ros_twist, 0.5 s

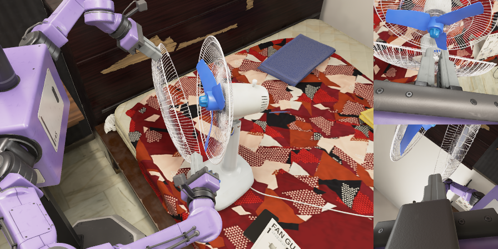R 510 -166 568, 7 99 -10, -74 -2 -68, 0. L 437 146 702, 64 3 -77, 4 -100 -1, 11. Base. Camera 453 -767 1361, 4 68 -73, 99 -13 -6

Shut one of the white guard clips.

right_twist: {linear: {x: 0.046, y: 0.049, z: -0.012}, angular: {x: -0.21, y: -0.31, z: -0.26}}
right_gripper: {position: 0.001}
left_twist: {linear: {x: 0.070, y: 0.007, z: -0.002}, angular: {x: -0.01, y: 0.09, z: 0.00}}
left_gripper: {position: 0.000}
cmd_vel: {linear: {x: 0.000, y: 0.000}, angular: {z: 0.000}}
